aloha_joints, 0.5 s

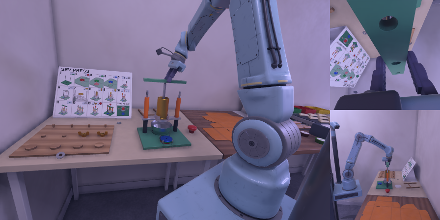R joints 4 17 -17 104 14 76 52, 517 -60 279, 16 41 -90, -93 36 0, 32. Torso joints 450. Base. Camera -34 405 351, 72 -62 -30, -62 -77 10
[0.070, 0.290, -0.305, 1.818, 0.238, 1.324, 0.909, 0.44, 0.450, 0.000, 0.000, 0.000]

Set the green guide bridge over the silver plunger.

[0.079, 0.329, -0.299, 1.878, 0.311, 1.232, 0.871, 0.30, 0.450, 0.000, 0.000, 0.000]
